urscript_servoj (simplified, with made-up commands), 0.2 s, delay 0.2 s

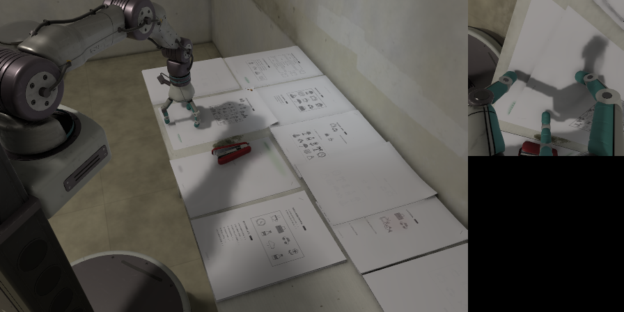R joints -1 85 57 38 45, 524 7 17, 0 0 -100, 72 -70 0, 90, tips 0 -52 123, 45 26 124, -44 26 123. Torso joints 564. Camera -283 -558 776, 65 32 -69, 44 -90 0
servoj([-0.0126, 1.4798, 0.9879, 0.6719, 0.7850])
rq_move(63)
set_thumb([0.000, -0.052, 0.123])
set_index([0.045, 0.026, 0.124])
set_middle([-0.044, 0.026, 0.123])
set_torso([0.564])

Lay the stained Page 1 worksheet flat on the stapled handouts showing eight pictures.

servoj([-0.0137, 1.4994, 0.9642, 0.6751, 0.7856])
rq_move(62)
set_index([0.045, 0.026, 0.123])
